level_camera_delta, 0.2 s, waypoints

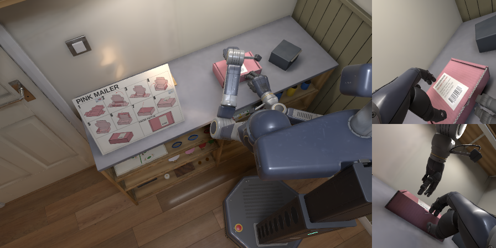R 272 1062 809, -28 62 73, -23 -78 58, 21, tips 15 28 124, 24 65 125, 6 64 125, -10 40 66, -21 39 59. L 195 1019 888, 1 99 12, -6 12 -99, 74, tips 16 -1 125, 23 -90 126, 6 -91 125, -10 -40 66, -22 -39 60. Base. Camera 1961, -4 88 47, 100 4 0

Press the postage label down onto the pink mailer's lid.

R549446472519500506501t500500500i500500500m500500500r500501500l500500500 L435476461498500500499t500499500i500500500m500500500r500500500l500500500 B500500500
